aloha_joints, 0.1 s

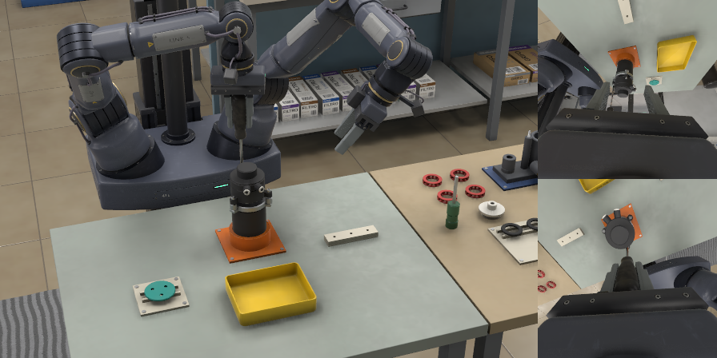R joints -12 45 64 81 -45 98 -83, 363 66 284, 0 0 -100, -33 -94 0, 29. L joints 28 31 32 65 -3 99 -107, 485 251 269, -20 -54 -82, 94 -34 0, 61. Torso joints 530. Base. Camera 1968 -352 1146, -82 24 -52, 30 95 -2
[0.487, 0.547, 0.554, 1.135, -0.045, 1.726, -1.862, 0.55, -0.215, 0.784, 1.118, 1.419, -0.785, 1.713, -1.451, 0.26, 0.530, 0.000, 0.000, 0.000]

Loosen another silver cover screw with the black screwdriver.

[0.487, 0.546, 0.554, 1.135, -0.045, 1.727, -1.862, 0.55, -0.222, 0.775, 1.112, 1.408, -0.775, 1.722, -1.432, 0.17, 0.530, 0.000, 0.000, 0.000]
